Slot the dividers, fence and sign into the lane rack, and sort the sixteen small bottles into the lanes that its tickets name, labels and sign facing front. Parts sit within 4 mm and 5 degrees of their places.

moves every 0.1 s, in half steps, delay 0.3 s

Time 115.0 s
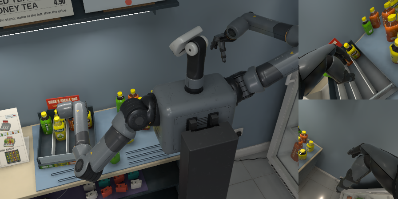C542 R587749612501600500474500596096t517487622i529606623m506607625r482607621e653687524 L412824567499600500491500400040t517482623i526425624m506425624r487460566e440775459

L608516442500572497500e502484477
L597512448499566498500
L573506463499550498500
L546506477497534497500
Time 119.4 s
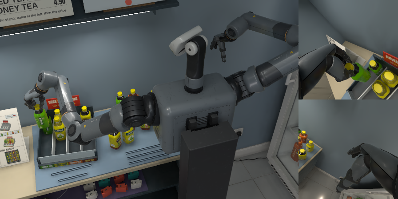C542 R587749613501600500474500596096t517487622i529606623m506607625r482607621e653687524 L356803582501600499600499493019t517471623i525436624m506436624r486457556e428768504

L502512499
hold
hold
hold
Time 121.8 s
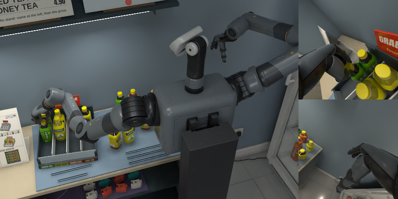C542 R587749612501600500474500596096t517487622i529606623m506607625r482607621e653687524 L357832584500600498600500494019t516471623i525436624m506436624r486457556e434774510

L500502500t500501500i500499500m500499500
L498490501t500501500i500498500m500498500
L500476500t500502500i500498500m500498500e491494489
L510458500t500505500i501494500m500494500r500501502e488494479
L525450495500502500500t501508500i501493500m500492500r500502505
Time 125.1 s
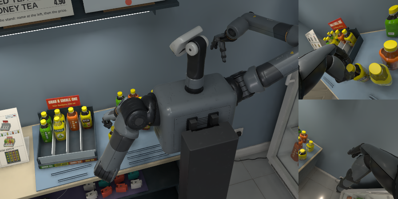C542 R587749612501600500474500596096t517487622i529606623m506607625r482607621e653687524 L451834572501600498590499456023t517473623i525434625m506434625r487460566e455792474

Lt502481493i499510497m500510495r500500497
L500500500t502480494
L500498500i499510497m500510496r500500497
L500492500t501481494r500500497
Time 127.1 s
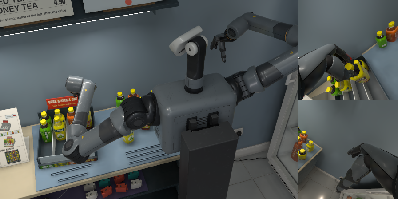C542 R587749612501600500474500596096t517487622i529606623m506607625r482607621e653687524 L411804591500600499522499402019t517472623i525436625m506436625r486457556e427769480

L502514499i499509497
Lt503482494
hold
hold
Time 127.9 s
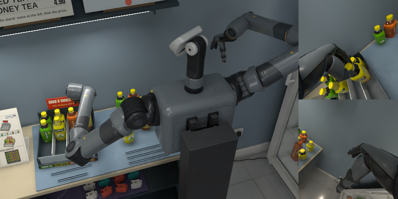C542 R587749612501600500474500596096t517487622i529606623m506607625r482607621e653687524 L411815591500600500522500402019t517472623i525436625m506436625r486457557e430772480

L501550504500500500500
L499542506
L501532504
L501522502
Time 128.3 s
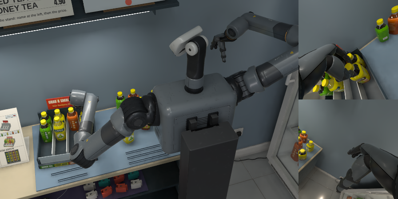C542 R587749612501600500474500596096t517487622i529606623m506607625r482607621e653687524 L411825592500600500526500404019t516472623i525436625m506436625r486457557e433776480

L500508500
L502504499
hold
hold
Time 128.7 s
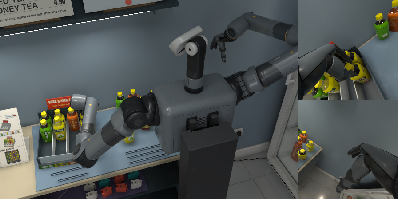C542 R587749612501600500474500596096t517487622i529606623m506607625r482607621e653687524 L411831593500600500526500403019t516472623i525436625m506436625r486457557e434778482

L500506500t502485496i499507498m500508497
Lt501495499i500502499m500503499
Lt500501500i500499500m500499500
L500502500t500501500i500498500m500498500
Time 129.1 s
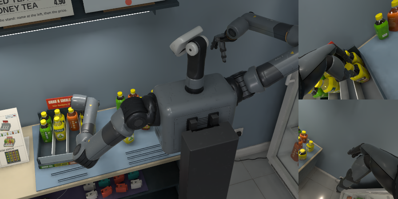C542 R587749612501600500474500596096t517487622i529606623m506607625r482607621e653687524 L411832593500600501526501403019t516472623i525436625m506436625r486457557e435778482

L498490501t500501500i500498500m500498500
L501476502t500502500i500498500m500498500
L511460501t500505500i501495500m500493500r500501502
L528456503t500509500i501492500m500491500r500501505
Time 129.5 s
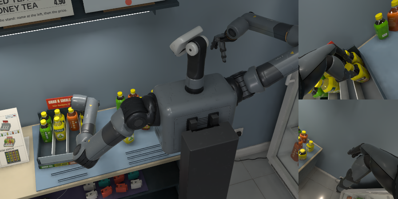C542 R587749612501600500474500596096t517487622i529606623m506607625r482607621e653687524 L411832592500600500526500403023t516474623i525434625m506434625r486457557e435778482

L562470506500502500500t501506500r500501505
L593490512t501503500r500501505
L614504515500504500500r500501505
L625508519500506500500t500499500i500499500r500501504
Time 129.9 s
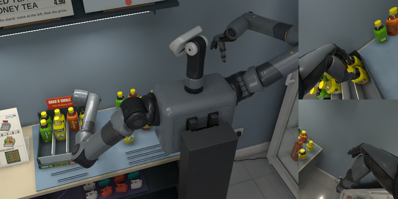C542 R587748612501600500474500596096t517487622i529606623m506607625r482607621e653687524 L418823593500600500525500403039t516482623i526427624m506426625r487458561e434778481

L629512518499506498500
L625514516499506498500
L619516516r500500501
L610512513500504500500
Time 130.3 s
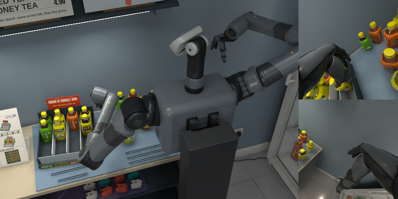C542 R587749612501600500474500596096t517487622i529606623m506607625r482607621e653687524 L440824597500600500523500403040t517482623i526425624m506425625r487459566e439783483

L580508509
L548506505
L521504503
L504500502
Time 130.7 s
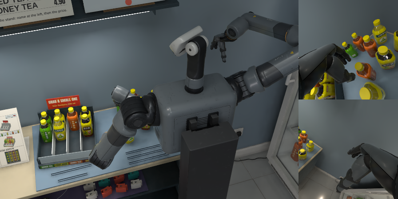C542 R587749612501600500474500596096t517487622i529606623m506607625r482607621e653687524 L465827600500600500519500402040t517481623i526425624m506425625r487459567e448790489

hold
hold
hold
hold
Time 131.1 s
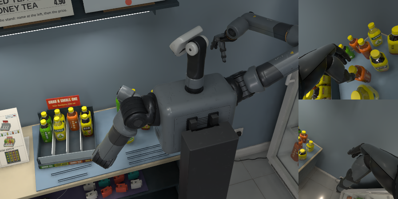C542 R587749612501600500474500596096t517487622i529606623m506607625r482607621e653687524 L469828601500600500519500402040t517481623i526425624m506425625r487459567e451791491

L500520500t500495500i500505500m500506500
L500538500t500489500i499511500m500512500
L500534500t500489500i499511500m500512500
L500520500t500494500i500505500m500506499e497498500
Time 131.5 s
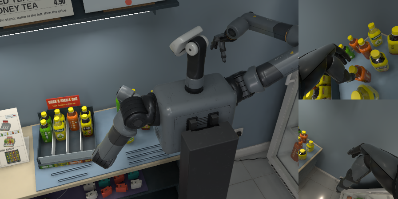C542 R587749612501600500474500596096t517487622i529606623m506607625r482607621e653687524 L469828601500600500519500402040t517481623i526425624m506425625r487459567e451791491

L499510498t500501500i500502500
Lt501491498i500504499m500506498r500500499
Lt502480493i499509497m500510496r500500497
L500500500t503472490i499513496m500513495
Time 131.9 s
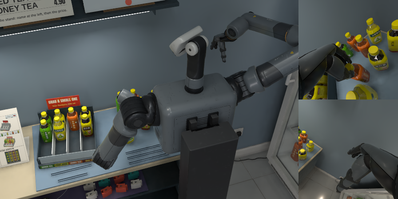C542 R587748612501600500474500596096t517487622i529606623m506607625r482607621e653687524 L469834600500600500519500402022t517473624i525435625m506435625r487459567e452791490

L500496500i499512496r500500497
L500492500t502477492r500500497
L500480500t501483495i499509498m500510497r500500497
L500462500500502500500t502481494i499510497m500511496r500500497
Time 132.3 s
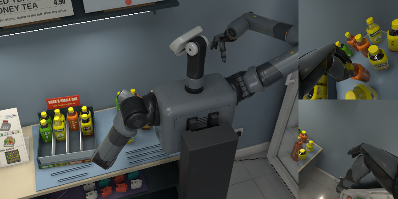C542 R587749612501600500474500596096t517487622i529606623m506607625r482607621e653687524 L469834600501600500519500402019t517471623i525436624m506436624r487459564e451791490

L500434500498506501500t502479493m500512495r500500497
L502408499500508500500i499511496
L502390499500514500500t502480494i499510497r500499498
L497386500500520500500t502481494m500511496r500499498
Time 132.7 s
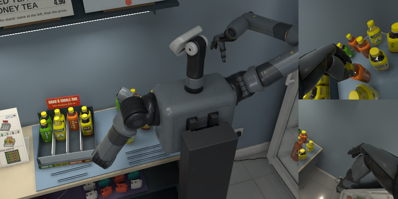C542 R587749612501600500474500596096t517487622i529606623m506607625r482607621e653687524 L469829600501600499518499402019t517471623i525436625m506436625r487459560e451791490

L479386497500526500500
L455392490498530501500
L423410478498534501500t502482494i499509497r500499499
L394432466499534498500m500510496
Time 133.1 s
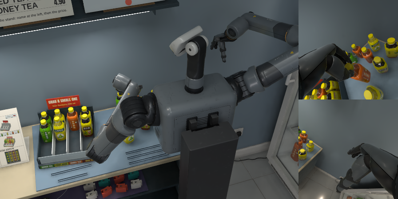C542 R587749612501600500474500596096t517487622i529606623m506607625r482607621e653687524 L468807601500600500506500400019t517472623i525436625m506436625r487458557e445787495

L378462456499534498500t501482495
L374484451500534500500
L374494451500534500500
L375496455500534500500
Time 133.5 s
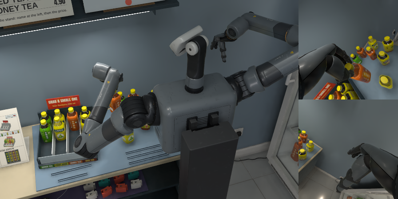C542 R587749613501600500474500596096t517487622i529606623m506607625r482607621e653687524 L450790595500600500482500402019t517472623i525436624m506436625r486457556e434778493

L375498458500534500500
L375498465498532501500e479472509
L381504479498528501500
L391514497498524501500
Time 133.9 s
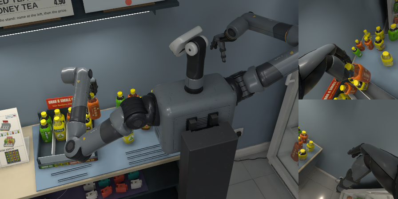C542 R587748612501600500473500596096t517487622i529606623m506607625r482607621e653687524 L423789585500600500457500410019t516472623i525437624m506436625r486457556e428771483

L416540517498518501500
L446566535500512500500
L475582536501508502500
L492584528
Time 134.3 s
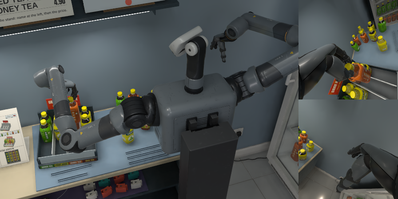C542 R587748612501600500474500596096t517487622i529606623m506607625r482607621e653687524 L396794583501600500439501421019t516472623i525437624m506436625r486457556e423763492

L500564513500500503500t503483495i499508498
L503538503
L503516497
hold
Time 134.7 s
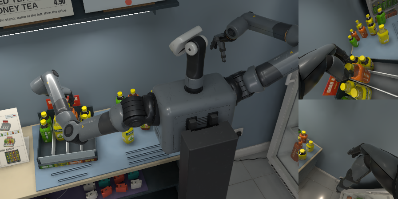C542 R587749613501600500474500596096t517487622i529606623m506607625r482607621e653687524 L393809588501600500436501423019t516472623i525437624m506436625r486457556e425765500

hold
Lt501483495m500509496
L501500502
L501514502502502499500
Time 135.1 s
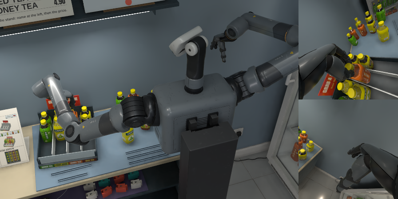C542 R587748612501600500474500596096t517487622i529606623m506607625r482607621e653687524 L393813588501600500437501423019t517472623i525436625m506437625r486457556e426766501

L501532502503504500500
L501546502503504500500
L500552503
L501548504
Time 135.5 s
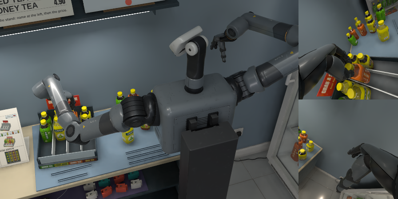C542 R587749612501600500474500596096t517487622i529606623m506607625r482607621e653687524 L393816588501600501436501423019t517472623i525436625m506437625r486457556e426767501

L501542507
L501532504
L501522502
hold
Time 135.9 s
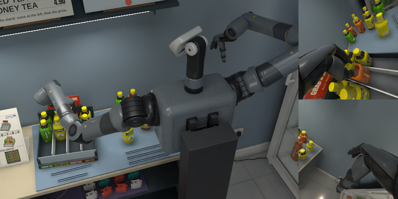C542 R587749612501600500474500596096t517487622i529606623m506607625r482607621e653687524 L393827589501600502435502424019t517472623i525436625m506437625r486457556e428769504

L502504499
hold
hold
L500506500t501487497i500506498m500506498
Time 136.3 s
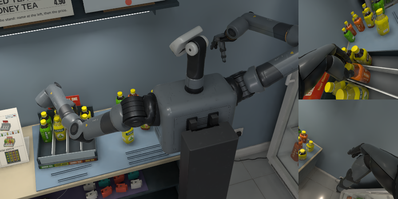C542 R587748612501600500474500596096t517487622i529606623m506607625r482607621e653687524 L393830590501600502435502424019t517472623i525437625m506437625r486457556e429769507

L499508498t500496499i500502499m500502499
Lt500501500i500499500m500499500
L502504499t500501500i500498500m500499500
L502492499t500501500i500498500m500498500
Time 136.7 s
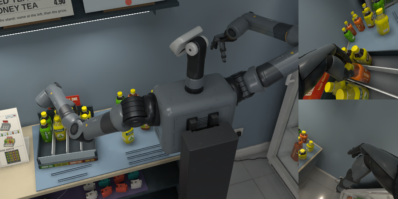C542 R587749612501600500474500596096t517487622i529606623m506607625r482607621e653687524 L393831590500600502435502424019t517473624i525437624m506437625r486457556e429769507

L503476500t500502500i500497500m500497500
L509460505t500505500i501494500m500493500r500501502
L526454510t500509500i501491501m500490500r500501505
L556468521i501493500m500493500r500502506
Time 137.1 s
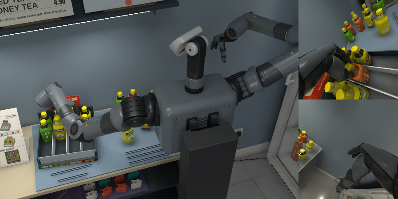C542 R587749612501600500474500596096t517487622i529606623m506607625r482607621e653687524 L393829590501600502435502424025t517475624i525434624m506434625r486457556e429769506

L585486531t500502500r500502506
L607498542r500501505
L616504547499500498500
L620506549r500500502
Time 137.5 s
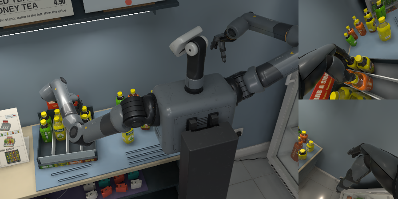C542 R587748612501600500474500596096t517487622i529606623m506607625r482607621e653687524 L401822593500600502435502424041t517483624i526426625m506425625r487459562e429770503

L620508549498502501500
L620510549r500500501
L620510549
L620512549
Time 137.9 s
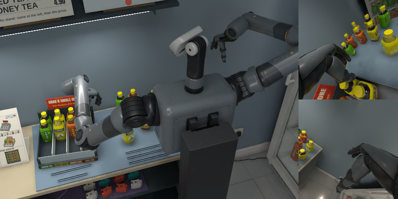C542 R587749612501600500474500596096t517487622i529606623m506607625r482607621e653687524 L430823605500600500434500425040t517482624i526425624m506425625r487460566e436778504

L622512547500502500500
L622512547
L619512547
L613510546
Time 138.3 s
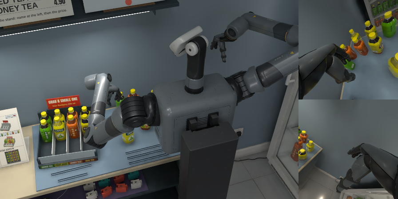C542 R587749612501600500474500596096t517487622i529606623m506607625r482607621e653687524 L453826614500600500434500425040t517482624i526425624m506425625r487460567e442781510

L604506541
L575504529
L544502516
L518500506
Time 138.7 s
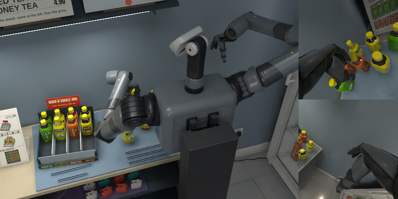C542 R587749612501600500474500596096t517487622i529606623m506607625r482607621e653687524 L481828625500600499433500425040t517482624i526425624m506425625r487460567e454784522

L504500502
hold
hold
hold
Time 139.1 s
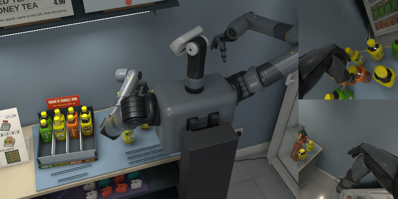C542 R587749612501600500474500596096t517487622i529606623m506607625r482607621e653687524 L487828627500600500433500425040t517482624i526425624m506425625r487460567e457784524

hold
hold
hold
L499502498
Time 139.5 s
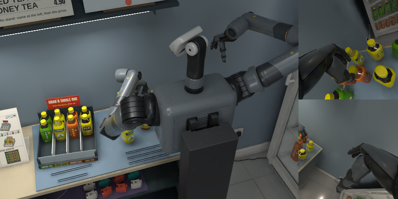C542 R587749612501600500474500596096t517487622i529606623m506607625r482607621e653687524 L487828628500600500433500425040t517482624i526425624m506425625r487460567e457784525

hold
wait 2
L499516498499502498500t500494500i500505500m500506500
L499532498t500488500i499511500m500512500
L499530498t500488500i499511500m500512500
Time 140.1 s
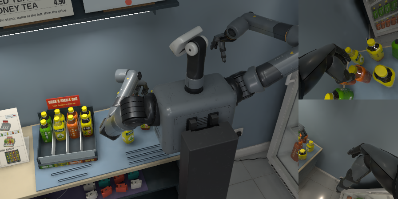C542 R587749612501600500474500596096t517487622i529606623m506607625r482607621e653687524 L486829627500600500433500425040t517482624i526425624m506425625r487460567e457784524

L500520500t500496499i500501500m500502499
Lt501489496i500503498m500504497r500500498
Lt502478492i499508497m500508495r500500497
Lt503474491i499512496m500512495r500500497
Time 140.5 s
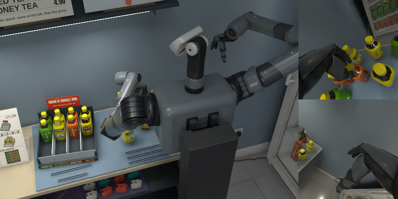C542 R587749612501600500474500596096t517487622i529606623m506607625r482607621e653687524 L486833627501600499433500426022t517473624i525434625m506435625r487460567e457784524

Lt503477492r500500497
L500496500t503476491i499513496m500513495r500500497
L499492498r500500497
L495484497500498500500r500500497
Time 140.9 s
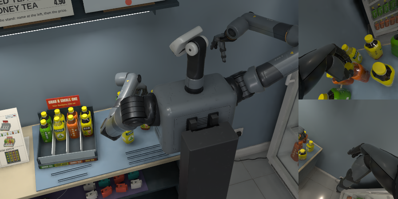C542 R587749612501600500474500596096t517487622i529606623m506607625r482607621e653687524 L486834627501600499433500426019t517470622i525434624m506435624r487460564e458785524

L484470490500496500500
L458446475500486500500r500499497
L429424458500474500500
L405408444500458500500
